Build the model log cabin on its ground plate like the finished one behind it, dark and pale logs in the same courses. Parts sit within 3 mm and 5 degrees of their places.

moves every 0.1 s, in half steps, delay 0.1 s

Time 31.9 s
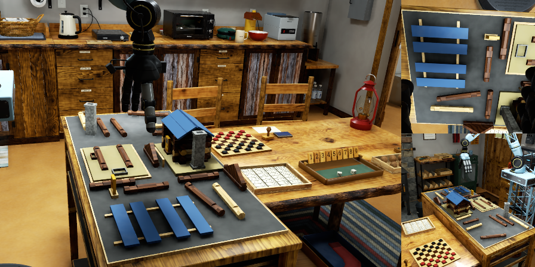C521 R460597540500600500463500593152t500408676i530590678m500590678r470590678e368459547

hold
Ri500503499r500503499
Ri500513494r500513494
Ri500520490r500520490
Ri500528483r500528483
Ri500522485r500522485
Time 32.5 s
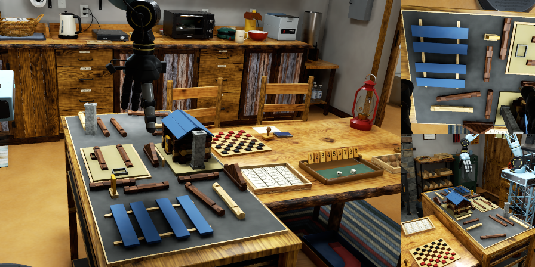C521 R460597540500600500463500593152t500408676i530605671m500590678r470605671e368459547

Ri500512491r500512491
Ri500506494r500506494
hold
hold
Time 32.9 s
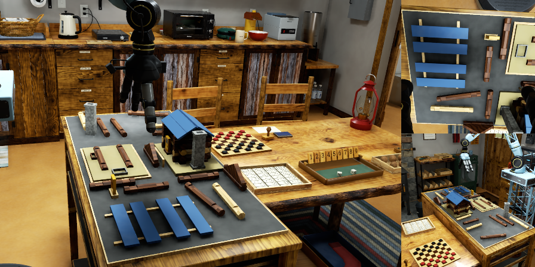C521 R460597540500600500463500593152t500407676i530621660m500590678r470621660e368459547

R498498502500502500500t500504500m500497500
R495496503500506500500t500507500m500493500
R488502508500514502500t500510500m500490500
R481514510498524502500t500510500m500490500
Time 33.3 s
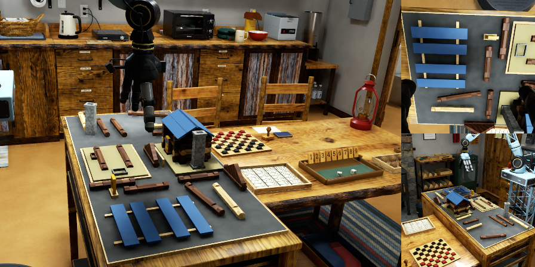C521 R459597540500600500466500594148t500413676i530619662m500585679r470619662e368458548

R479524514497530503500t500510499m500490499
R478530516499536504500t500508499m500490499
R477532513499538506500t500507499m500489499
R479532512499540506500t500506500m500489500
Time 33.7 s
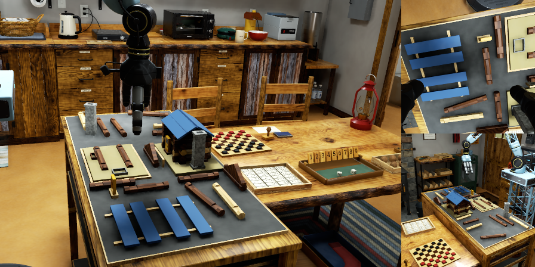C521 R455602543498600500488500599124t500424676i530619662m500571678r470619662e368458550

R481530512499540504500t500507500m500489500
R481530512499540504500t500508500m500489500
R481528510499540504500t500508500m500489500
R483528511499538506500t500509500m500489500
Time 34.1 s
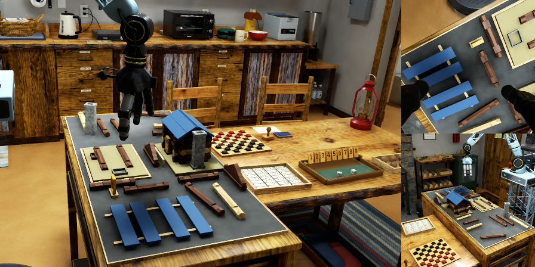C521 R451608545494600500517501599103t500431676i530619662m500558678r470619662e372459552

R483528511501538504500t500509500m500488500
R484528509501540504500t500509500m500488500
R482526508501540504500t500509500m500488500
R483526511501538504500t500509500m500488500
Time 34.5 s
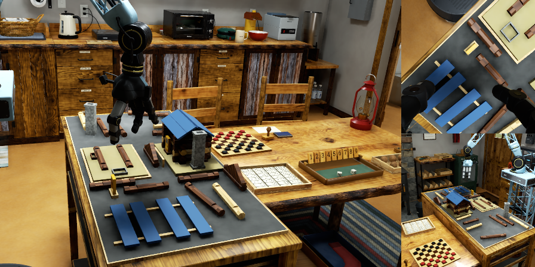C521 R447614547491600502544502590080t500441676i530619662m500544678r470619662e375460553

R483528511503538505500t500509500m500488500
R481528510503540505500t500510500m500488500
R481530510503540505500t500511500m500489500
R481530510501540504500t500511500m500490500
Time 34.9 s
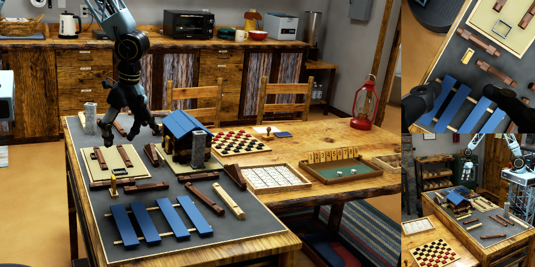C521 R444620549489599507567502574056t500451676i530619662m500530678r470619662e378462553

R481532510502540502500t500512500m500496500
R479534510503538503500t500512500m500496500
R479534510503536503500t500512500
R482534508503532503500t500512499
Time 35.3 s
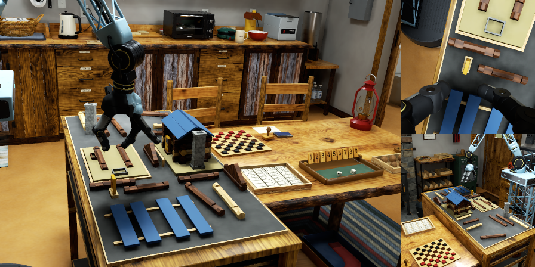C521 R440627551489599511585503553036t500464676i530619662m500523678r470619662e381464553

R486528509502526500500t500503499m500495499
R491522504502518500500t500512496i500503498m500480493r500503498
R496512501t500502500i500506495m500500501r500506495
Rt500503501m500505502
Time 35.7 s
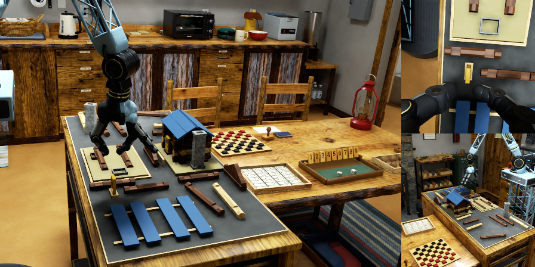C521 R437632553490598514592503538014t500474674i530620661m500512675r470620661e384465552

R500500500500500500500t500499502m500509503
Rt500502501m500505501
hold
R500506500
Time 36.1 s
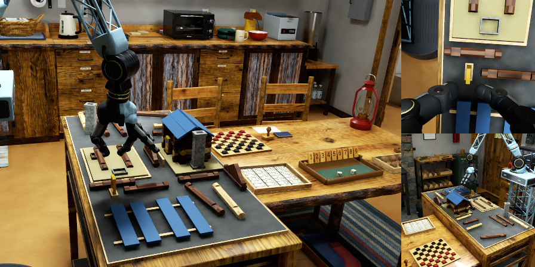C521 R437632553490598515593503538022t500475676i530625657m500520678r470625657e384466552

R500520502e501520496
R500536500e499536496
R500550500e501548496
R500552500e505550497
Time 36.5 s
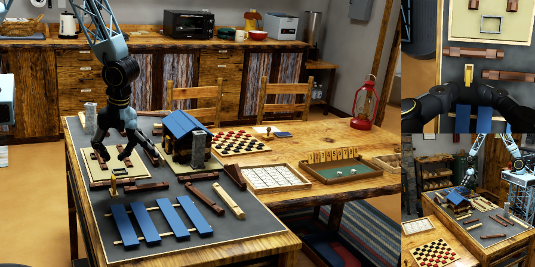C521 R437638553490598515592504538021t500476676i530625657m500521678r470625657e385470551

R500550502e504548499
R500542500e498542502
R500526500e489534504
Re491518504
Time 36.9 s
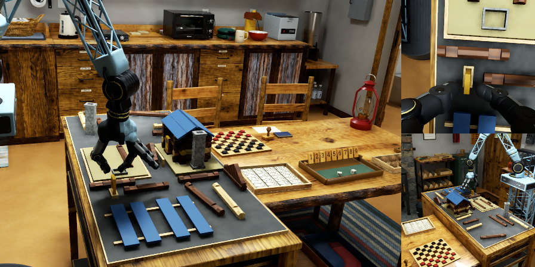C521 R437647553490598515592504538021t500476676i530625657m500521678r470625657e386479551

hold
hold
hold
hold
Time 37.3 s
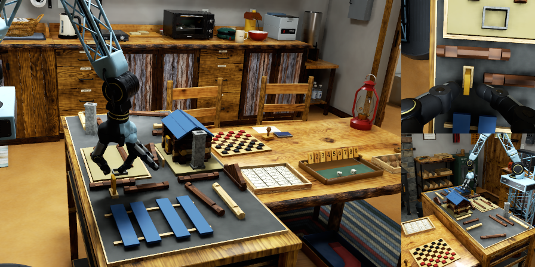C521 R438648553490598515592504538021t500476676i530625657m500521678r470625657e384481551

R498512500500502500500
R498524500
R497534497500504500500
R498534498
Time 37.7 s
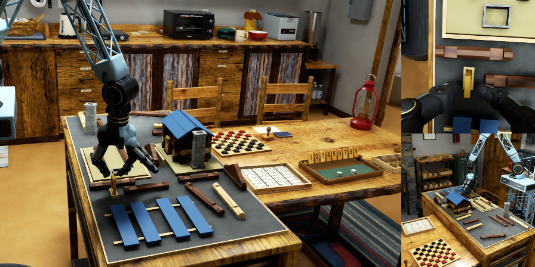C521 R437651553490598515593504537021t500476676i530625657m500521678r470625657e386483550

R496530499
R500522500
R500512500
hold
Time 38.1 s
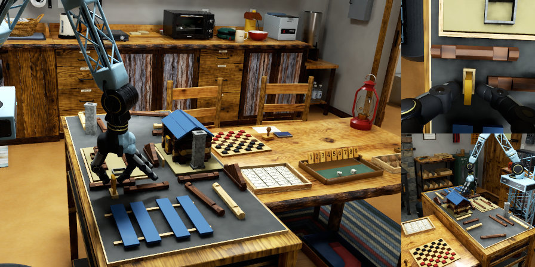C521 R437656552490598515593504536021t500476676i530625657m500521678r470625657e390486549

hold
Rt500502500m500498500
Rt500505500m500495500
hold
Rt500505500m500495500
Rt500505500m500495500
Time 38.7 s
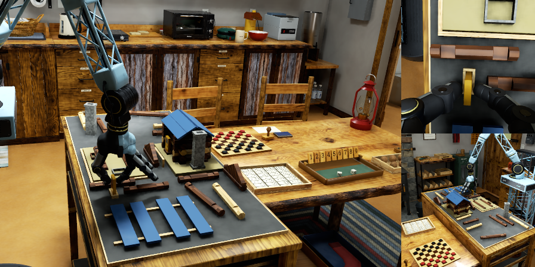C521 R437657552491598515593504536013t500480676i530625657m500517678r470625657e391486549

Rt500505500m500495500
Rt500505500m500495500
Rt500505498i500499500m500492497r500499500
Rt500515493i500496503m500475488r500496503
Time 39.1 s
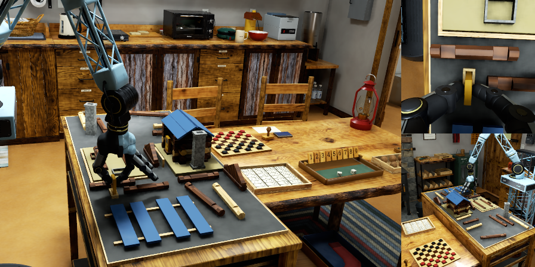C521 R437656552491598515593503536006t500484676i530625657m500514679r470625657e391486549

Rt500525486i500493506m500461476r500493506
Rt500527485i500492506m500458473r500492506
Rt500528485i500492506m500457473r500492506
Rt500527486i500492506r500492506
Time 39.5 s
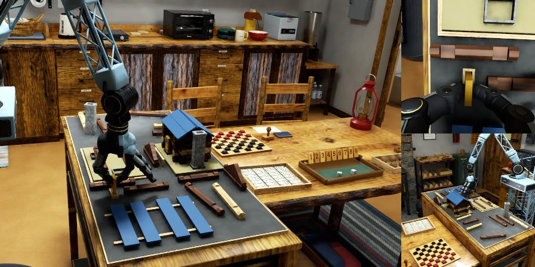C521 R437657552491598515593503536003t500486675i530617663m500512678r470617663e391486549

Ri500492505r500492505
Ri500492505r500492505
R498498500i500492505r500492505
R498488500i500492505r500492505
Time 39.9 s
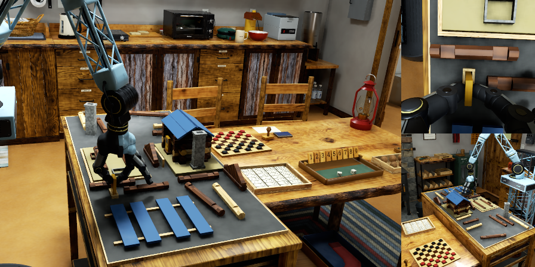C521 R437657552491598515593503536003t500486675i530607669m500512678r470607669e391486548

R500476502i500492505r500492505
R495454511500500502500i500492504r500492504
R488440526501500504500
R478444555501500506500
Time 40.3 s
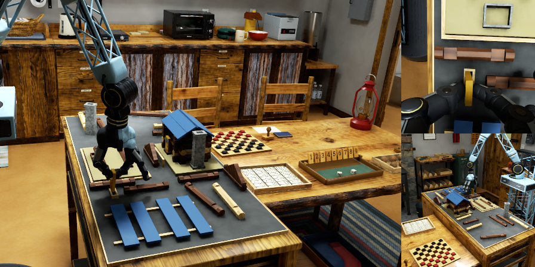C521 R436650554490598515593504536003t500486675i530598675m500512678r470598675e387483550

R466462583500500508500i500497501r500497501
R458482599500500510500
R455492603502498511500
R456498601501498513500
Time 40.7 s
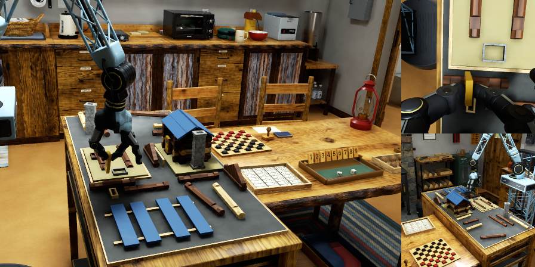C521 R429643570485598515593509536003t500486675i530595676m500512678r470595676e380477560

R458500601501500513500
R457502603501500513500
R455500603502500511500
R455500603502500511500
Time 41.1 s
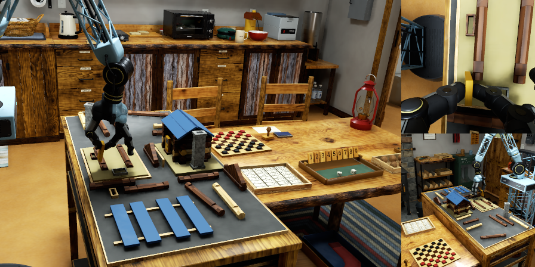C521 R419643591477596515592516536002t500486675i530594676m500512678r470594676e380476569

R458502601502500511500
R462506592502500509500
R467512575503500507500
R478518546
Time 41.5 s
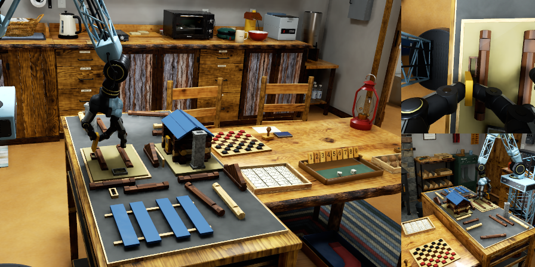C521 R410644610471594515590522537002t500486675i530594676m500512678r470594676e381476577

R489522522502500502500
R499514506
R500506500
hold
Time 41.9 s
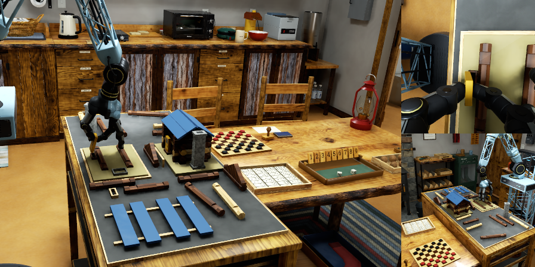C521 R408647615469594515590523537002t500486675i530594676m500512678r470594676e385479580

hold
hold
R500504500502502498500
R500508498503502495500
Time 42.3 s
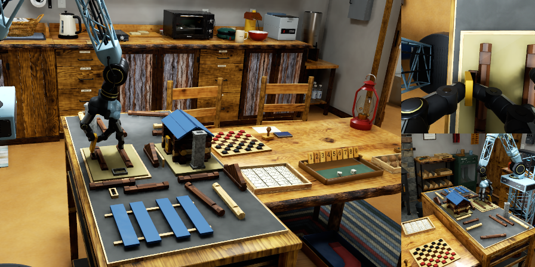C521 R408648615469594516590523537002t500486675i530594676m500512678r470594676e385479580

R501510496503502495500
R505510497
R506510499
R509510498500500498500
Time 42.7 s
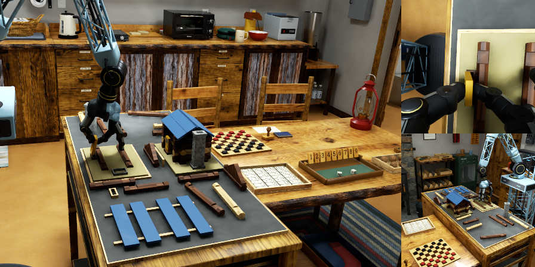C521 R409650614472594518591520536002t500486675i530594676m500512678r470594676e386479578

R507508497501500496500
R500506498500500490500
R492506500499500484500
R485504501498500481500
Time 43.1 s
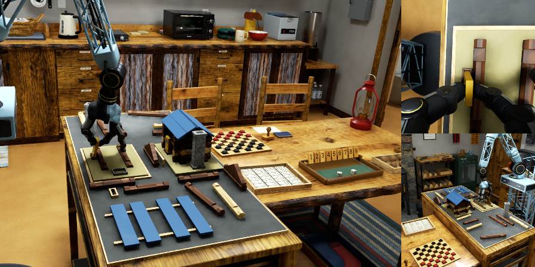C521 R410652614476595518592516536002t500486675i530594676m500512678r470594676e387480578

R485504501498500479500
R487506501498500479500
R485506501500500482500t500526486m500457472
R487504501499500484500
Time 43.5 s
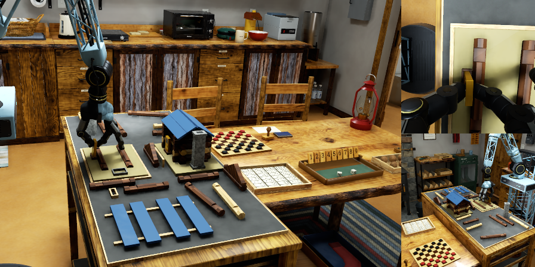C521 R407653614490598517593503536002t500486675i530594676m500512678r470594676e382477579

R492502500499500485500
hold
R498500502
hold
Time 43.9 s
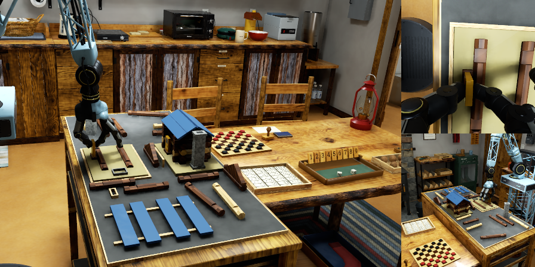C521 R406653614498599517593496536002t500486675i530594676m500512678r470594676e379475580

hold
R500500500
Rt500525487m500458473
Rt500512495m500478490
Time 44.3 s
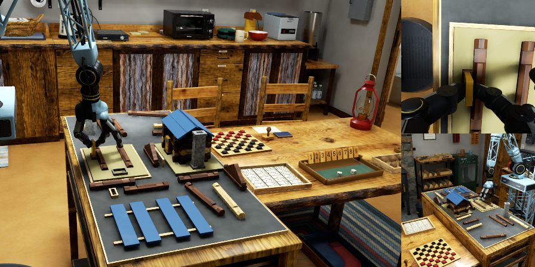C521 R406653614498599517593496536002t500486675i530594676m500512678r470594676e379475580

Rt500499500m500499500
Rm500501500
hold
Rt500500499m500500499
Rt500499499m500500499
Rt500495500i500504498m500504500r500504498
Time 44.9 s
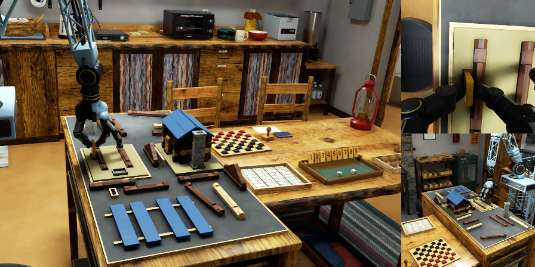C521 R406653614498599517593496536008t500484675i530594676m500515678r470594676e379475580

Rt500493501i500515492m500505500r500515492
Ri500517491r500517491
Rt500497501i500516490m500502500r500516490
Ri500515490r500515490
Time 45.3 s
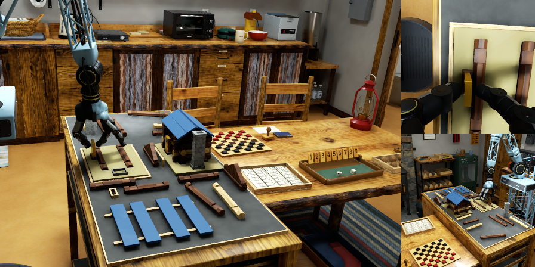C521 R406653614498599517593496536018t500478675i530609669m500520678r470608669e379475580

Ri500513491r500513491
Ri500510492r500510492
hold
Ri500503497r500503497
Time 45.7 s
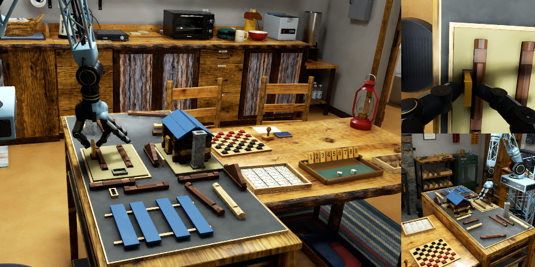C521 R406653614498599517593496536019t500478676i530622660m500520678r470622660e379475580

Ri500504496r500504496
R500498500
R500488500
R500472498i500503497r500503497
R504452493500494500500
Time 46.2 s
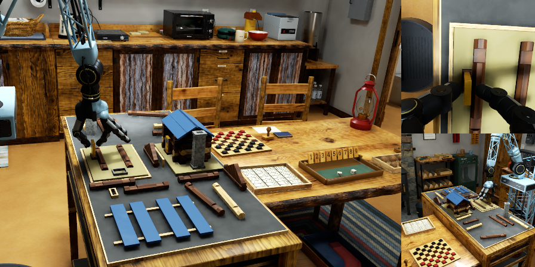C521 R406652614498599517593496536019t500478676i530621660m500520678r470621660e378475580

R514440483498484498500t500498500m500502500
R534452466498472498500t500495500i500503497m500506500r500503497
R549476453496466499500t500492500m500508500
R558498449496462499500t500493500
